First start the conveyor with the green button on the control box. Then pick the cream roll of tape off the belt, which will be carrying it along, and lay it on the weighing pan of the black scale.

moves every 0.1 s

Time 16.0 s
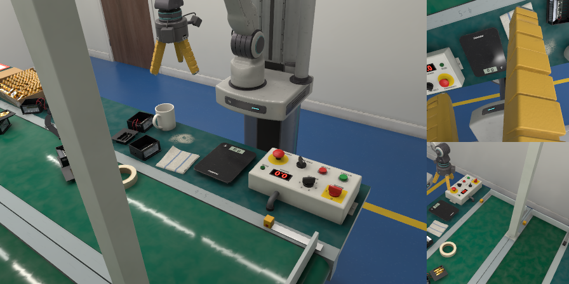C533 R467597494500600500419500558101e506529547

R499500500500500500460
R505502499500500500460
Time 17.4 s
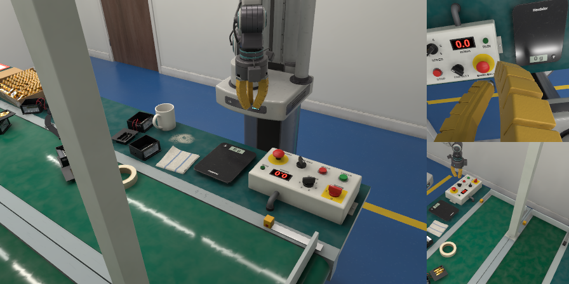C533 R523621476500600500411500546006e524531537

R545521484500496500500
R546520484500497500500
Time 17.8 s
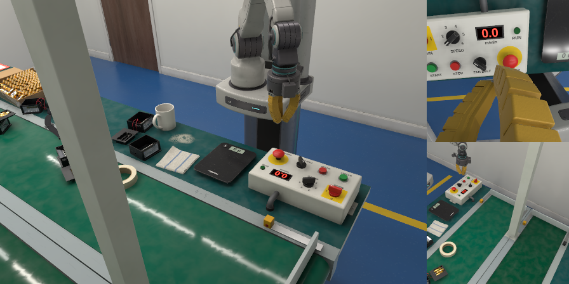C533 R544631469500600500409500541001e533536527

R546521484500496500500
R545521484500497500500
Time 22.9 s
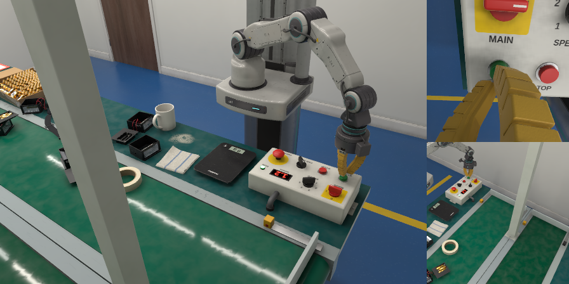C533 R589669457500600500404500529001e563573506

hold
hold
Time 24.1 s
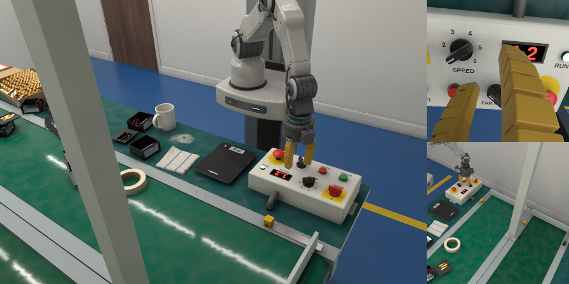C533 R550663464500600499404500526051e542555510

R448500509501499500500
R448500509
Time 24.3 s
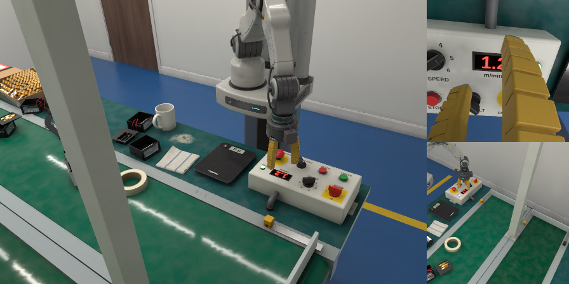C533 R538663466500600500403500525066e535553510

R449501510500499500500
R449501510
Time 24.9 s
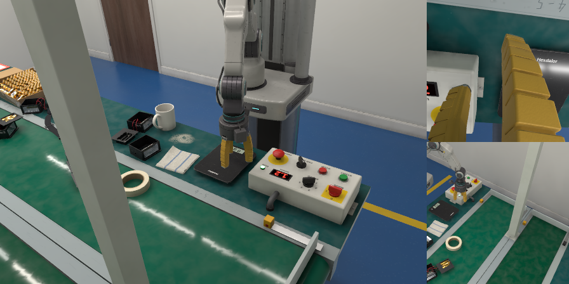C533 R504664472500600500403500523066e514551512

R449501510500499500500
R449501510
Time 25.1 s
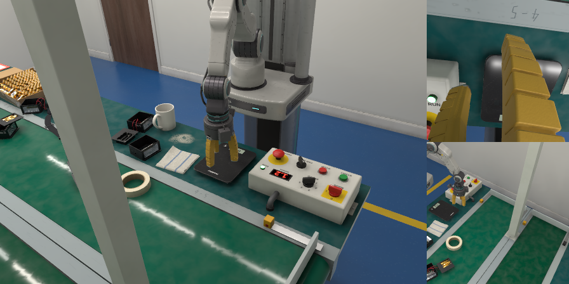C533 R493664474500600500403500523066e508551513

R449501510500499500500
R449502510500499500500
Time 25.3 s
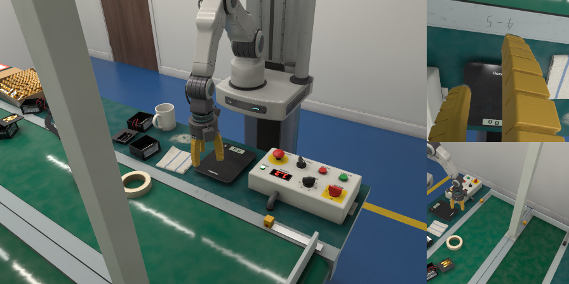C533 R482664476500600500402500522066e501552515

R449504510500499500500
R449507509
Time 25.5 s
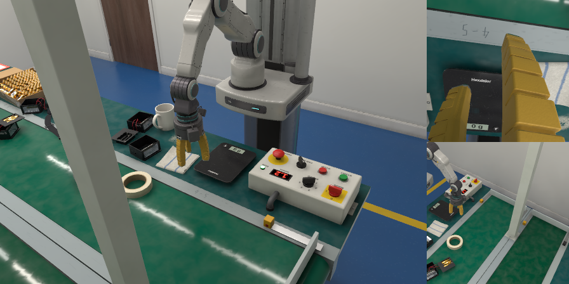C533 R470666478500600500402500521066e494554516

R450511509500499500500
R451514509
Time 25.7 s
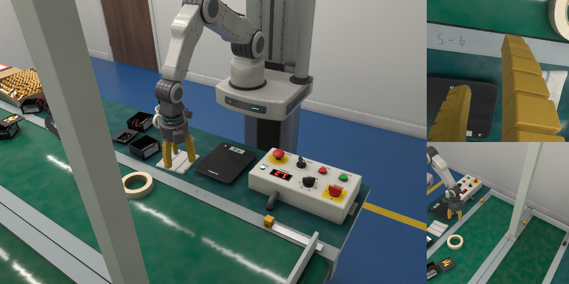C533 R459668480500600501402500520066e487558517

R452517509499499500500
R455519509
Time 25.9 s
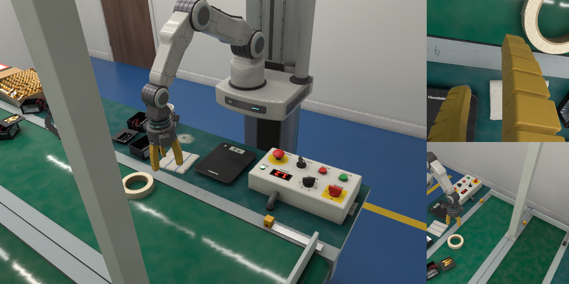C533 R449672481500600500402500520066e480564518

R460520508
R471516505499499500500
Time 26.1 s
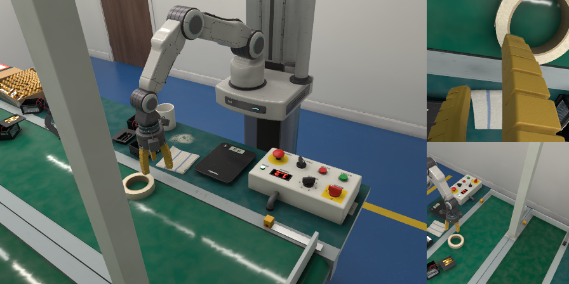C533 R440677483500600500402500519066e475570519

R483510503
R493504501
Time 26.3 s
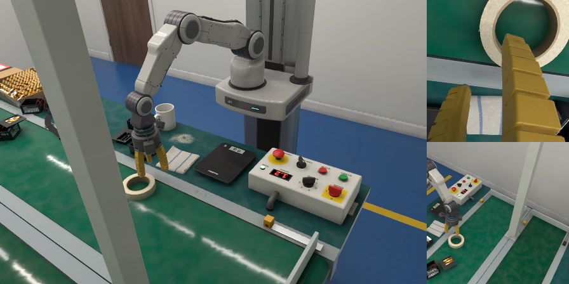C533 R438679483500600500402500519066e472573519

R498501501
hold
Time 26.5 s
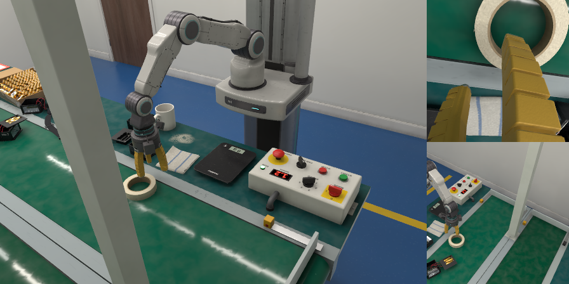C533 R437679483500600500402500519066e472573519

R500499501500500500500
hold
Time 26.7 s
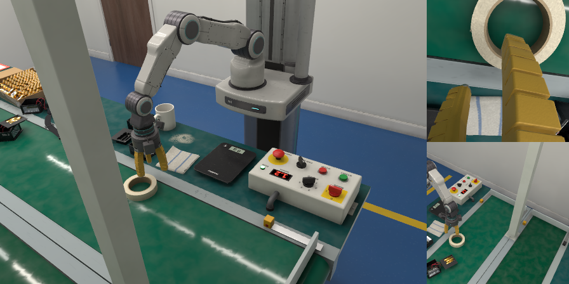C533 R437678483500600500402500519066e472573519

hold
hold
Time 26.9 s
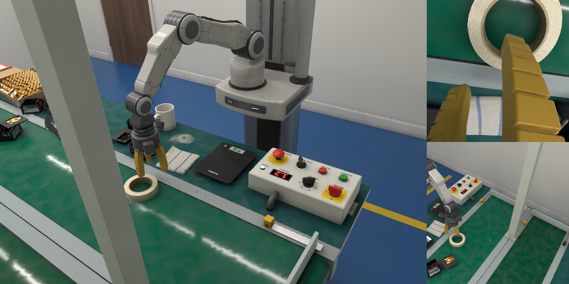C533 R437678483500600500402500519066e472573519

hold
R502511499
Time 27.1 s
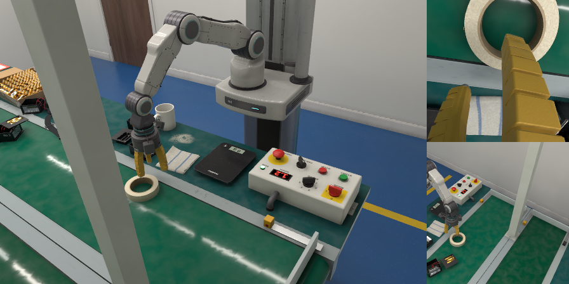C533 R437679483500600500402500519066e472573519

R504523498
R504527497
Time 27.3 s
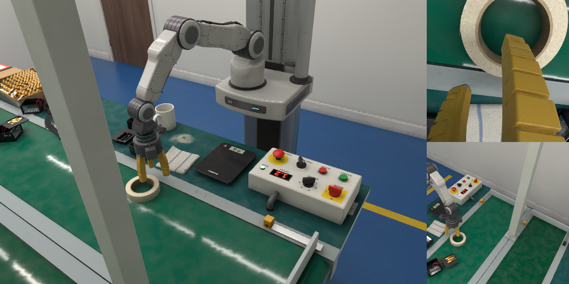C533 R439685483500600500402500519066e471577518

R503524498500500500460
R504518498500500500460
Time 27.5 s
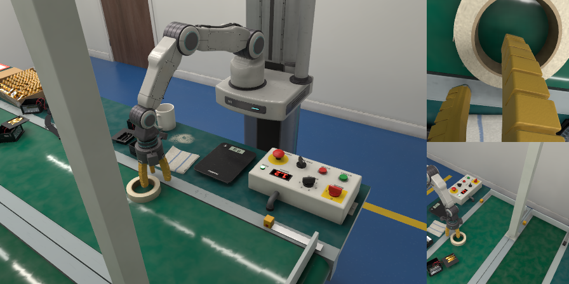C533 R439690482500600501402500519066e471581516

R504511498500500500460
R504505498
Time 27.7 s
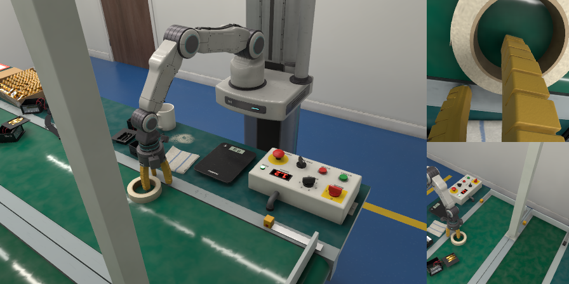C533 R440692482500600500402500519061e471583515

R504501498499500500460
R503499498499500500460
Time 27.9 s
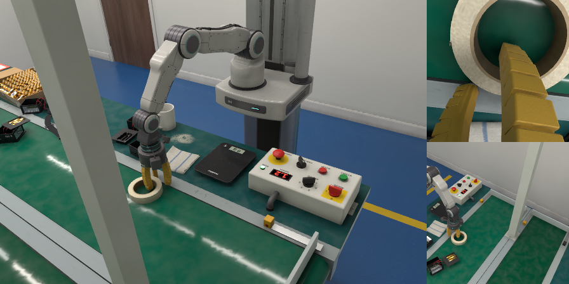C533 R441692481500600500402500519046e471583515

R503499498500500500460
R503500498
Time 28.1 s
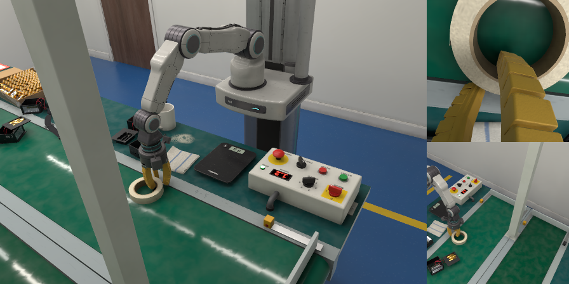C533 R442692480500600500402500519028e472582515

R504500498
R504500497
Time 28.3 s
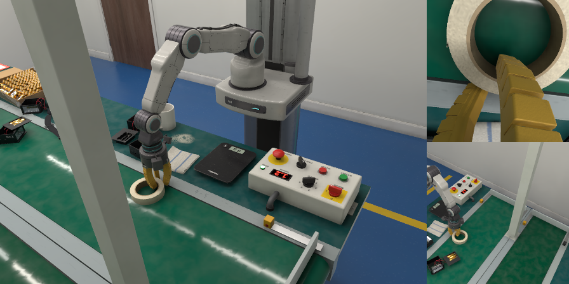C533 R442692480500600500402500519024e472582514

R504501498
hold
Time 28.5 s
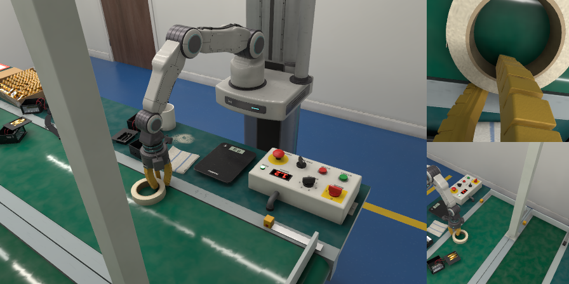C533 R443692479500600500402500519023e473582514

hold
hold
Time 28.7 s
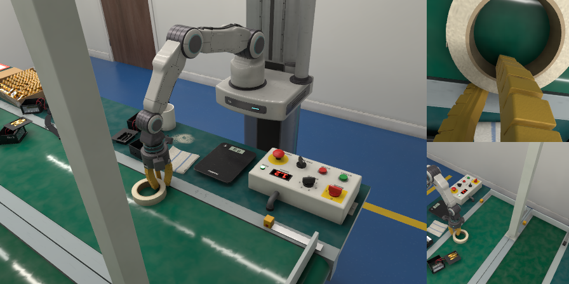C533 R444692479500600500402500518022e473582513

R499502501500500500491
R499501501500500500490
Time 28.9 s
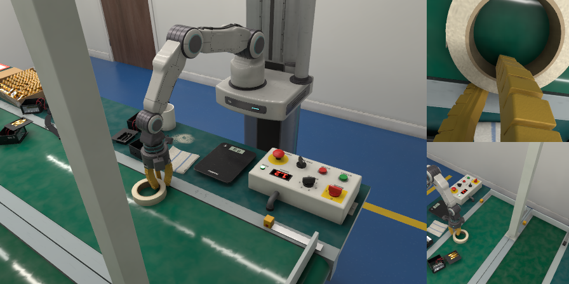C533 R444692479500600500402500518022e473582513

R499498501
R500491500
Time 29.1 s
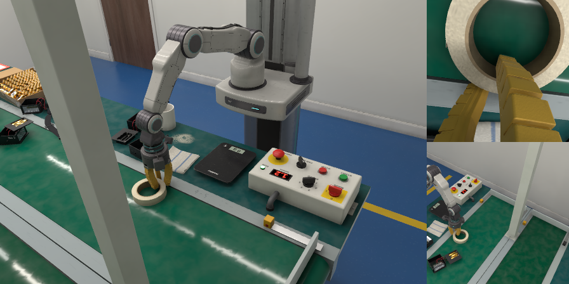C533 R443691479500600500402500518022e473582514

R501480499
R502470499
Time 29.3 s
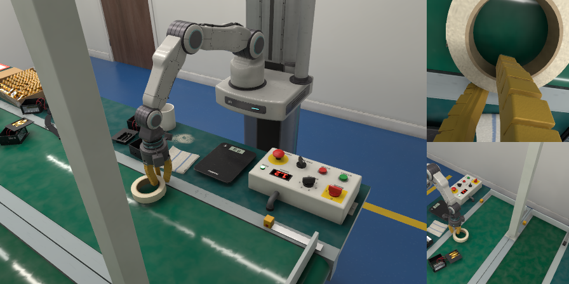C533 R444686479500600500402500518022e474579514

R501473500
R500487501
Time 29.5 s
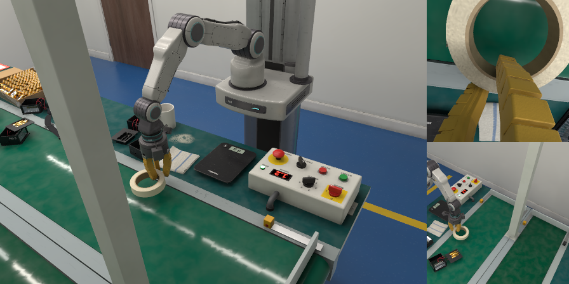C533 R444681479500600500402500518022e475574515

R500498501
hold
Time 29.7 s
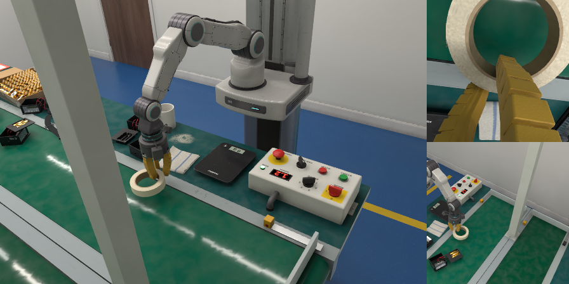C533 R444681479500600500402500518022e475574515

hold
hold
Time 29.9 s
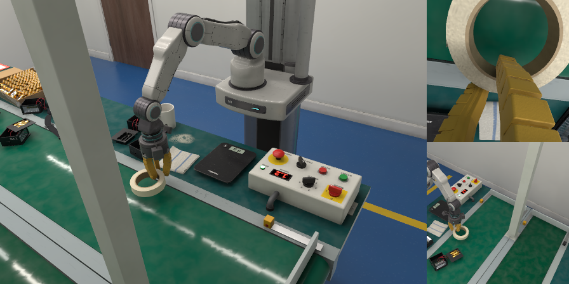C533 R444681479500600500402500518022e475574515

hold
hold
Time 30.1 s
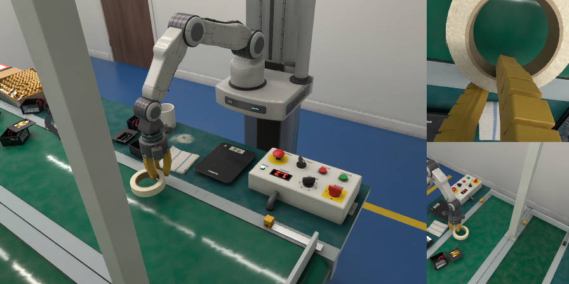C533 R444681479500600500402500518022e475574515

hold
hold
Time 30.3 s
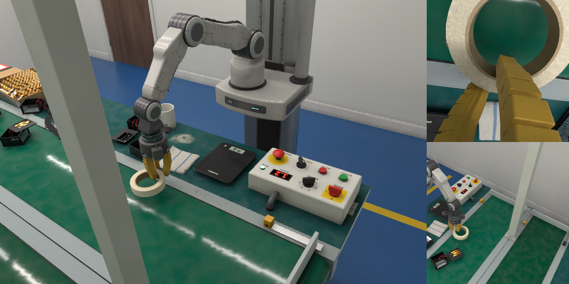C533 R444681479500600500402500518022e475574515

hold
hold
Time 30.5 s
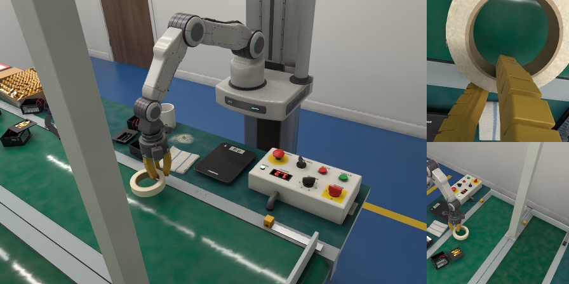C533 R444681479500600500402500518022e475574515

hold
R506493503
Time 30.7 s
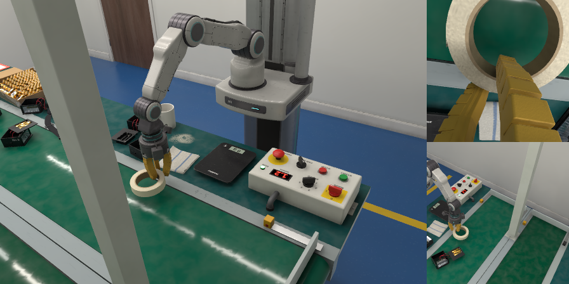C533 R444681479500600500402500518022e475574515

R512486507
R522479511
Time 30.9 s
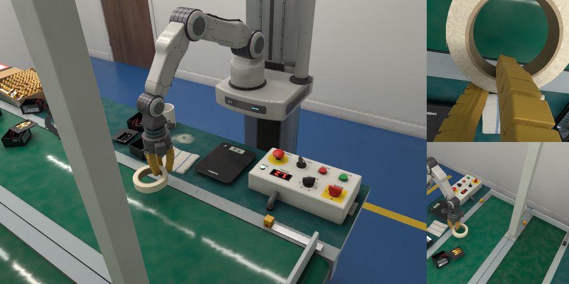C533 R448677481500600500402500519022e477570516

R532476516
R538480519
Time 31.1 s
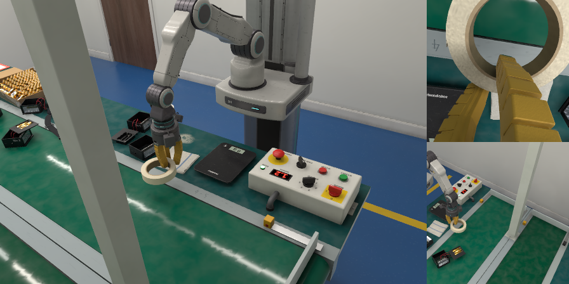C533 R456672484500600500402500518022e481562518

R541488522
R543495522
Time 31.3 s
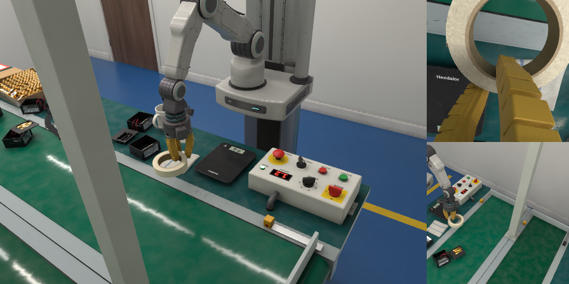C533 R465670489500600500402500519022e486556520

R543498522
R543499522
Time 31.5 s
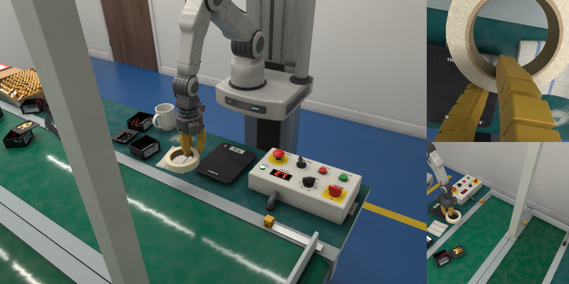C533 R475670494500600500402500518022e491551521

R543500522
R542500522
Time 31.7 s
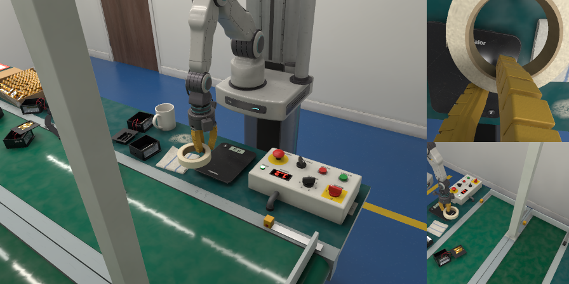C533 R484670499500600500402500518022e495548521

R542501521
R542507521
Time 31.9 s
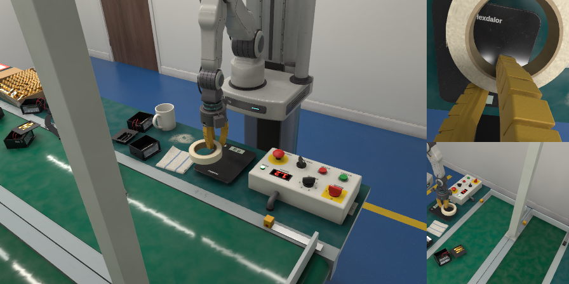C533 R494671504500600500402500519022e500546521

R539513520
R530520516
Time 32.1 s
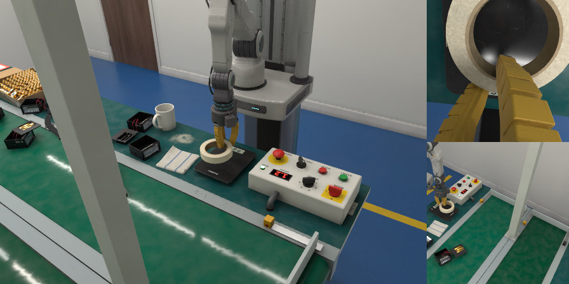C533 R502674508500600500402500518022e505547518

R519525511
R509522506
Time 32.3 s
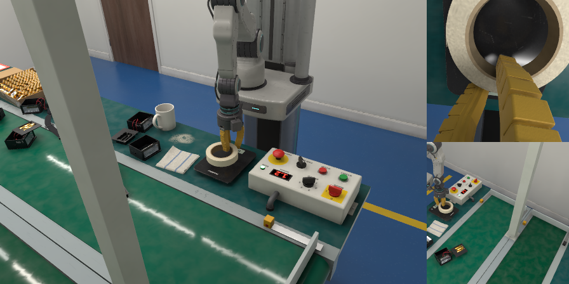C533 R506680510500600500402500519022e506551513

R503514502
R500506501
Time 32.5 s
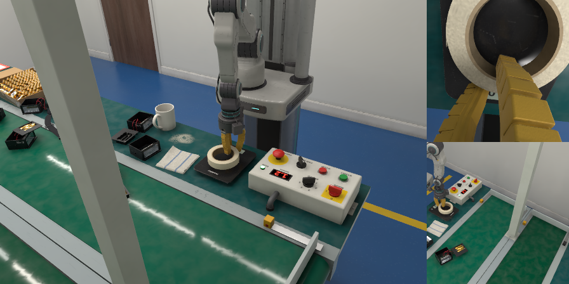C533 R506682510500600500402500518022e506555511

hold
hold
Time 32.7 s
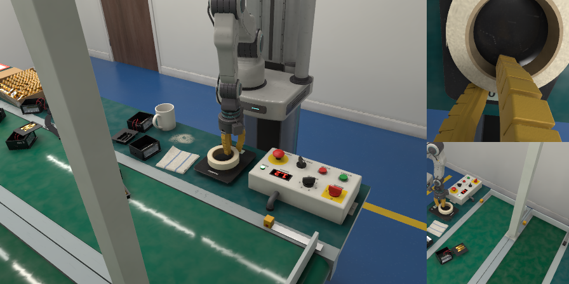C533 R506683510500600500402500518022e506555510

hold
hold
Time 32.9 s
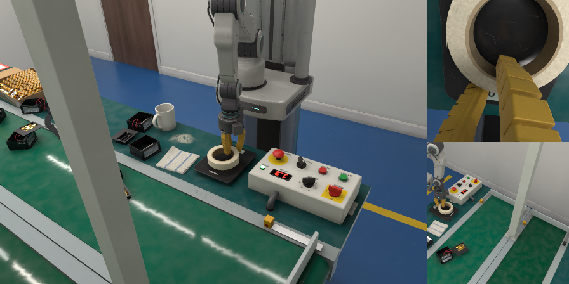C533 R506683510500600500402500518022e506555510

hold
hold
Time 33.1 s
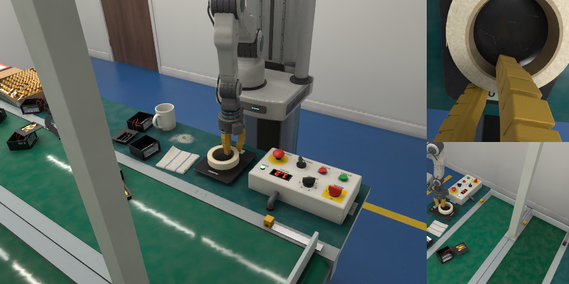C533 R506683510500600500402500518022e506555510

R499506500
R498511500
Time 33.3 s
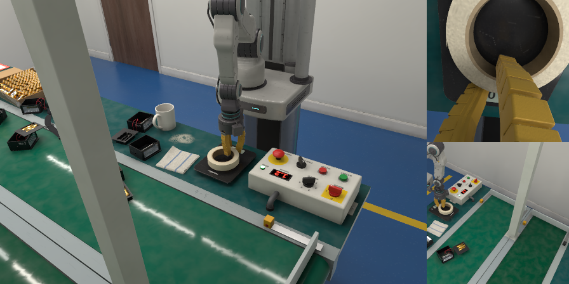C533 R506684510500600500402500518022e506556510

R498511500
R499508500
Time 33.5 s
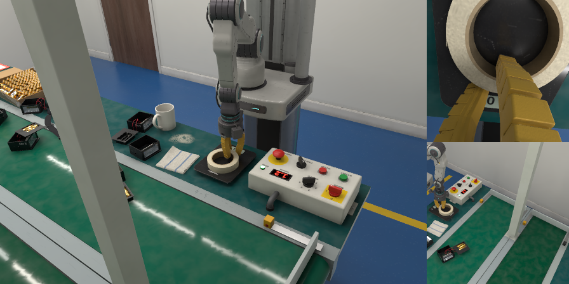C533 R506687510500600500402500518022e505559508

hold
hold
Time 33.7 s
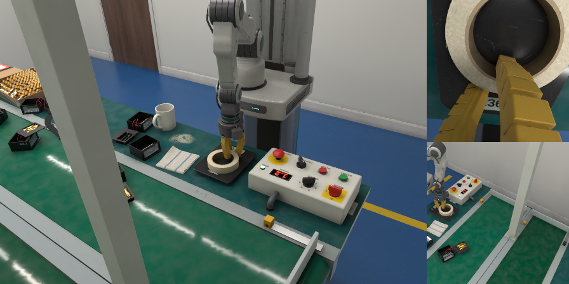C533 R506687510500600500402500519022e505560507

hold
R499501500500500500516
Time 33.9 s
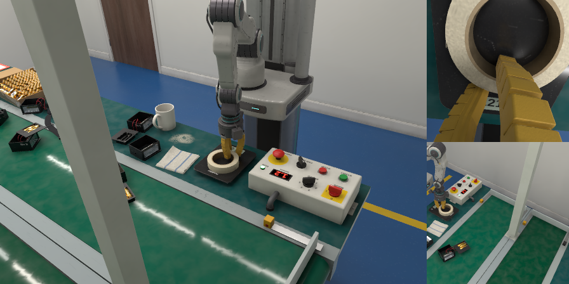C533 R506687510500600500402500519022e505560507

hold
hold
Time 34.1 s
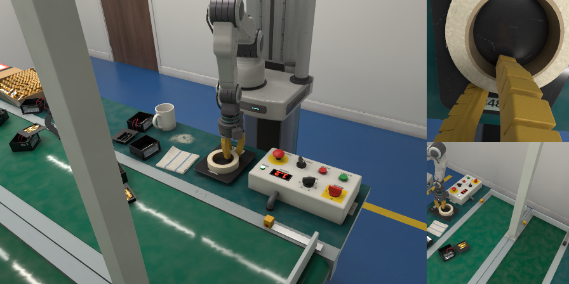C533 R506687510500600500402500519022e505560507

hold
hold
